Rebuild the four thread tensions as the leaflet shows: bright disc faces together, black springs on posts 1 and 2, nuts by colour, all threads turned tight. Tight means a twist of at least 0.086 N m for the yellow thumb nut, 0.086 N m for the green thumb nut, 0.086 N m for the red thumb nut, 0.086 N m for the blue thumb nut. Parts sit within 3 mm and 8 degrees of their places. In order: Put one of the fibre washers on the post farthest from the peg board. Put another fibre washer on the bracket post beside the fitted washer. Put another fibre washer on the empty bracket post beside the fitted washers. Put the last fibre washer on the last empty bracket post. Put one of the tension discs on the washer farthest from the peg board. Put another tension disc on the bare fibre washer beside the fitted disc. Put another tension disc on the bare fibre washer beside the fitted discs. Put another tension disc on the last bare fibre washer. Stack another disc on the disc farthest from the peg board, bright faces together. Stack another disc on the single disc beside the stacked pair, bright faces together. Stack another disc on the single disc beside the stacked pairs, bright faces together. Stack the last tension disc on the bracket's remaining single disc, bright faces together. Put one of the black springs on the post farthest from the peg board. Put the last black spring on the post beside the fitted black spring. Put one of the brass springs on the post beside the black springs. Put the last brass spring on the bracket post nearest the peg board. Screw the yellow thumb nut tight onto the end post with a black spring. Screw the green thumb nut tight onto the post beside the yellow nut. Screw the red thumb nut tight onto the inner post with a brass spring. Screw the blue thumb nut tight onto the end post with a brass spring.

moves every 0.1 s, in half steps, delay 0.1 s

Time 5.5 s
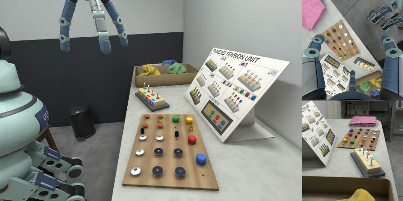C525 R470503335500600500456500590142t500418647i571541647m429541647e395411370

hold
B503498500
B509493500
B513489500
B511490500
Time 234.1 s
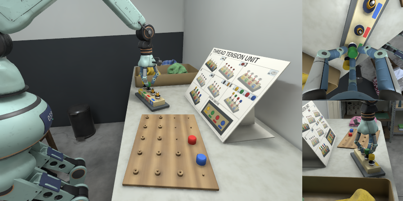C525 R493562442500600500404500474031t500476647i520512646m480511646e434444409

Rt500505500i497498501m504498501
hold
Rt500505500i496498500m504498500
R498500499500502500500t500501500i495497500m501499500
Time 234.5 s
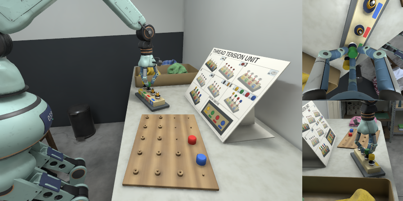C525 R493562442500600500404500474025t500480647i518510647m482510647e434444409

Rt500502499i498499499m503498499
R500500500500508500500t500507497i492496496m509495496
R500500500498548499500t500511495i488494493m514493493
R500500500498592499500
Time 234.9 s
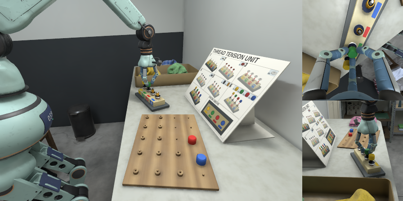C525 R493562442500600500403500477023t500480647i517509647m483510647e434444409

R500500500500614500500t500511495i488493494m514492493
R500498500500618500500t500512495i486493493m515491492
R500498500500616500500t500513494i485492492m516490491
R500500500500618500500i484491491m517489490
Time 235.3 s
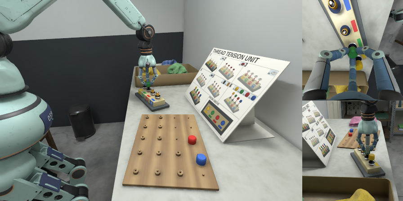C525 R493562442500600500415501552022t500482646i516509646m484510647e434444409

R500498500500620500500
R500498500500616500500
R500498500500616500500
R500498500500618500500
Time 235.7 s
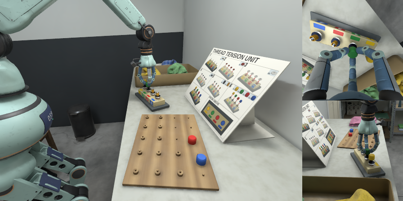C525 R493562442500600500498500600021t500482646i516509646m484510647e434444409

R500498500500618500500
R500498500500616500500
R500498500500616500500
R500498500500616500500
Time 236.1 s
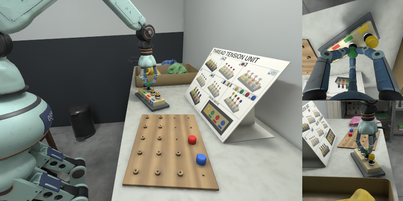C525 R493562442500600499576500565021t500482646i516509646m484509647e434444409

R501500498500618500500
R501500498500616500500
R500498500500616500500
R500498500500618500500
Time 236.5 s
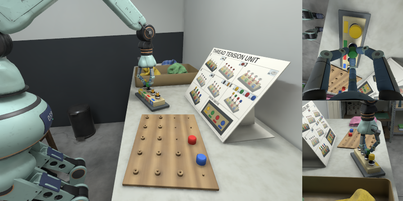C525 R493562442499600500600501492021t500482646i517509646m484509646e434444409

R500498500500618500500
R500498500500618500500i483493491m516489491
R500500500500618500500
R500500500500616500500
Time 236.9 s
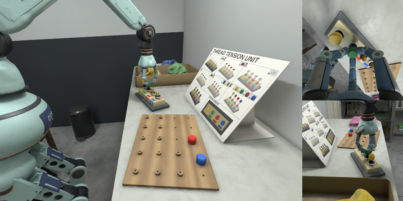C525 R493562442499600500556501417021t500482646i516509646m484509646e434444409

R498498499500616500500
R498498499498618499500
R498500499498616499500
R498500499500608500500
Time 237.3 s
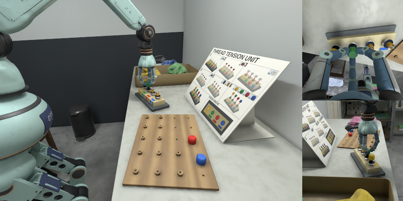C525 R493562442500600500470500405021t500482646i516509646m483509647e434444409

R500498500500568500500t500513494i484491492
R500498500500524500500
R500500500500504500500
hold
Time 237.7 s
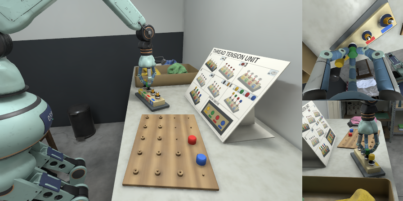C525 R493562442500600500427501432021t500482646i516509646m483509647e434444409

Rt500510495i488494494m513492493
Rt500503498i496498498m504497498
Rt500499500i501500500m499500500
R500498500500498500500t500497500i503502500m497502500
R500500500500490500500t500496500i503502500m497502500
R500500500500450500500
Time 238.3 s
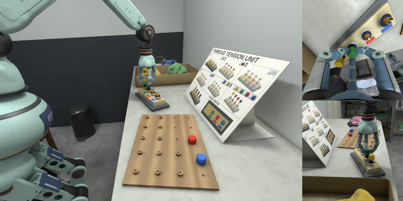C525 R493562442500600500428501431027t500479646i518510647m481510647e434444409

R500500500500408500500i502501500
R500500500500388500500
R500500500500386500500
R500500500500382500500
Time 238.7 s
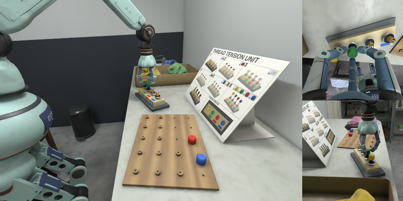C525 R493562442500600500488500401031t500476646i520512646m479511647e434444409

R500500500500382500500
R500500500502384501500
R500500500502382501500
R500500500500384500500
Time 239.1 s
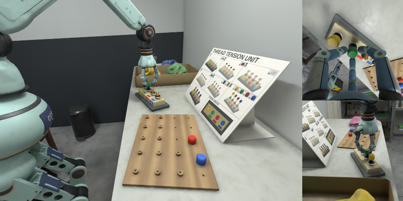C525 R493562442500600500562501421031t500476646i521512647m479511647e434444409

R500500500500384500500
R500500500500384500500
R500500500500382500500
R500500500500384500500
